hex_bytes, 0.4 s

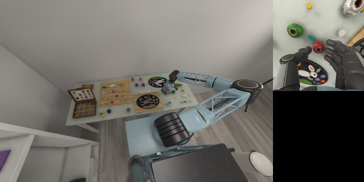R 370 940 608, 0 100 0, -78 0 -63, 44, tips 0 -34 176, 30 32 178, 0 33 178, -30 32 178. Base. Head -12 57. Camera 989, 0 84 54, 100 0 0

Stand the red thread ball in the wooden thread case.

800800800800800800DEA8008827FF80076480180077F8008007767FD800800800800800
